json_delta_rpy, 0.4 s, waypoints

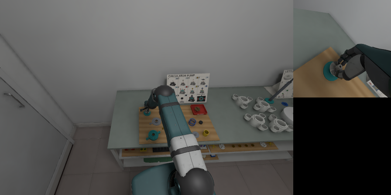R 708 26 823, 0 0 -100, 100 2 0, 27, tips 15 26 124, 24 68 125, 6 68 125. Camera 18 158 1739, 67 -12 -73, -18 -98 0

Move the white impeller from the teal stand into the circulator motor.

{"arm": {"position": {"x": 0.2, "y": 0.2, "z": -0.3}, "grip": 0.19, "thumb": {"thumb_x": 0.0, "thumb_y": 4.0, "thumb_z": 0.0}, "index": {"index_x": 0.0, "index_y": -4.0, "index_z": 0.0}, "middle": {"middle_x": 0.0, "middle_y": -5.0, "middle_z": 0.0}}}
